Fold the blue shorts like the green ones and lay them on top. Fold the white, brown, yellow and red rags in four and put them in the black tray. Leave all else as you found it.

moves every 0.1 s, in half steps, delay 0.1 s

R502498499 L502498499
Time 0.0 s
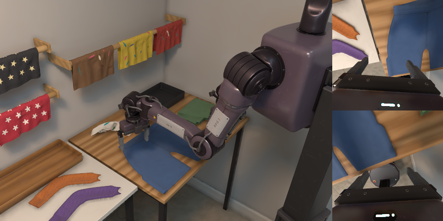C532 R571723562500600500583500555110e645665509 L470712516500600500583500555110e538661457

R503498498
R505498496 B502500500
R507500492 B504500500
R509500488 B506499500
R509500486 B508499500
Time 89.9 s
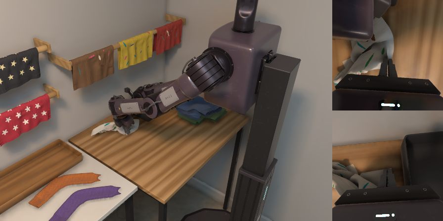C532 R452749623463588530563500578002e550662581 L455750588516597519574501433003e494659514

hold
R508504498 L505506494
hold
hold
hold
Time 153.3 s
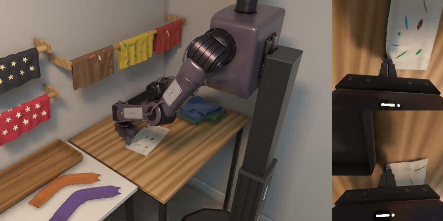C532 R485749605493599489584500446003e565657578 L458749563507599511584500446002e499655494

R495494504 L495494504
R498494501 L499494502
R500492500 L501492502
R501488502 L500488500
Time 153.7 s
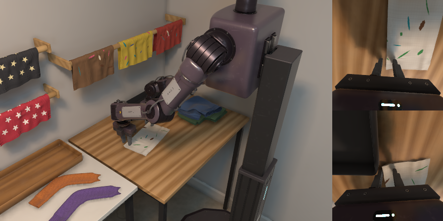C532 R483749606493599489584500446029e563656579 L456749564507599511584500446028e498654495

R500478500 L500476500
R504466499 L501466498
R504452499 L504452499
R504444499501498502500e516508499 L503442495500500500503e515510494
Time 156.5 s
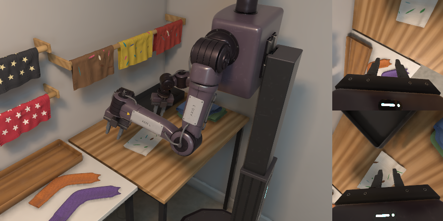C532 R493728597480598509596517523029e593664582 L446706522471595510590531468044e521663461

B500500551
B500500538
L502496502 B500500520
hold
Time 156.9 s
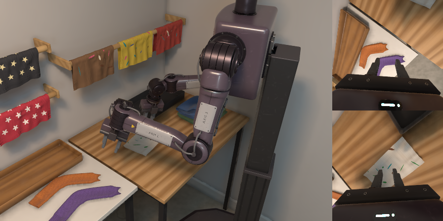C532 R481728582479598506591517537029e582664583 L446706500470595506594531483044e530663453

hold
hold
hold
hold
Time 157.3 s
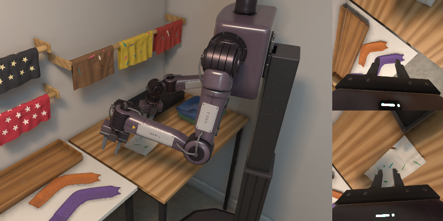C532 R481728581479598506591517538029e581664583 L446706499470595505594531483044e530663453

R502504498502494500500
R502510498506488502500
R502516498510484504500
R504520498512478503500
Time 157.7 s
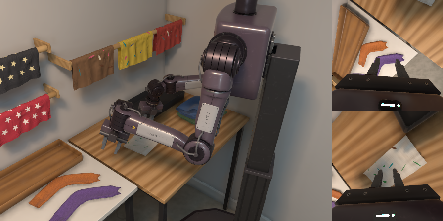C532 R481730581478597507589517543029e581664585 L446706499470595505594531483044e530663453

R504522496512476501500
R504522494512476502500
R502522494512476503500
R504524496512476503500
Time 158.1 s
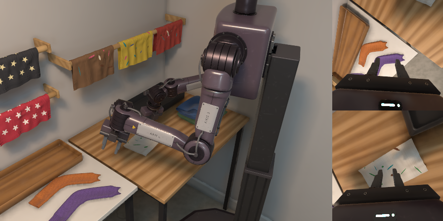C532 R481734580475596512580513559029e580662593 L446706499470595505594531483044e530663453

R504522496512476503500
R504522494512476503500
R504522494514476501500
R504520496514476501500
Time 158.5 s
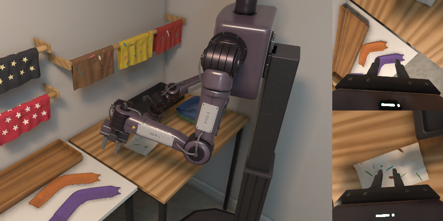C532 R481740579470594516567508574029e578660599 L446706499470595505594531483044e530663453

R504520496510478504500
R504516498508482504500
R502512498508486502500
R502508496506490500500
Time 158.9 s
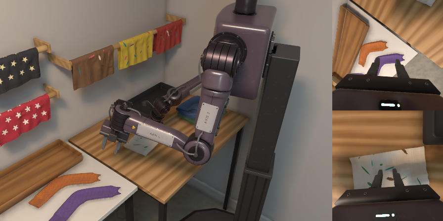C532 R482745578466592519554502584029e576658603 L446706499470595505594531483044e530663453

hold
hold
hold
R502504502
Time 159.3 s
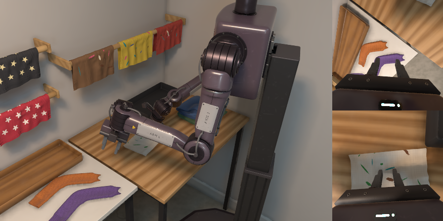C532 R482746577465591520550500587029e574657603 L446706499470595505594531483044e530663453

R504510502
R504510502
R504506502
R502502502
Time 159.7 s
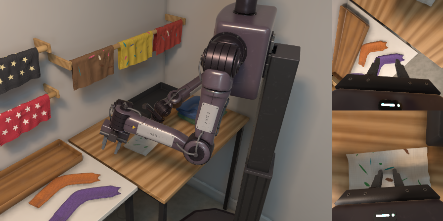C532 R482748578465591520550500587029e574657603 L446706499470595505594531483044e530663453

R502502500
hold
R502500500
R502502502
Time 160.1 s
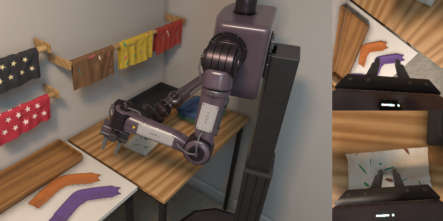C532 R482748578465591520550500587029e574658603 L446706499470595505594531483044e530663453

R502502500
R502502500
hold
R502500500500498500495
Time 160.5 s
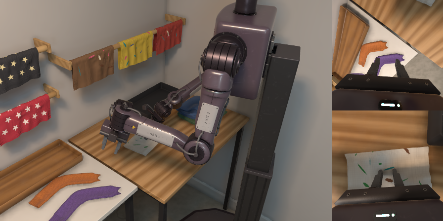C532 R482749578465591520550500587029e574658603 L446706499470595505594531483044e530663453

R502502500
hold
R502502500500500502504
R502502500500500502490
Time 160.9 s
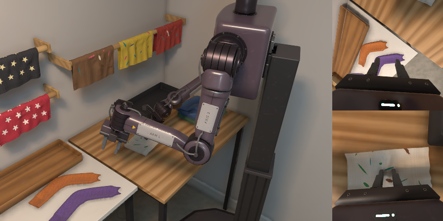C532 R482750578465591520549500587023e574658602 L446706499470595505594531483044e530663453

R504502500500500500500
R502504500500500500506
hold
hold
R502502500
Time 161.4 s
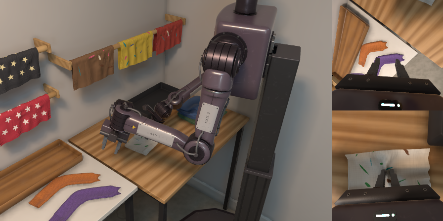C532 R482750578464591520550500587014e574658603 L446706499470595505594531483044e530663453

hold
hold
R504502500500500500496
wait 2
R504504500
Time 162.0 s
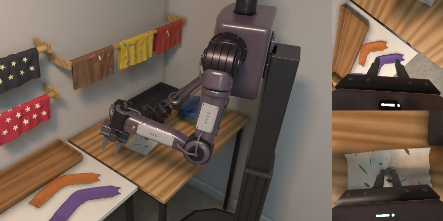C532 R482750578464591520550500587020e574658603 L446706499470595505594531483044e530663453

hold
hold
R502502500500500498496
hold
